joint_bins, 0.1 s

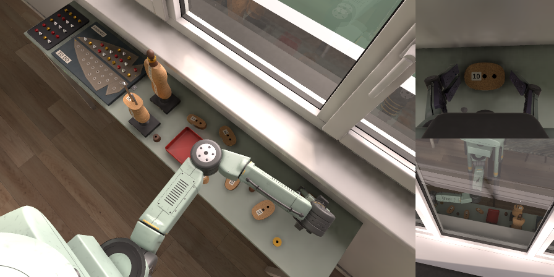R joints -18 90 90 98 -62 -88 -82, 788 -265 28, 46 4 -89, 3 -100 -2, 101. Torso joints 611. Base. Camera 410 -127 1006, 27 30 -92, 71 -70 -2

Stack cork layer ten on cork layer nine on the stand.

128 128 128 128 128 128 128 214 128 128 128 128
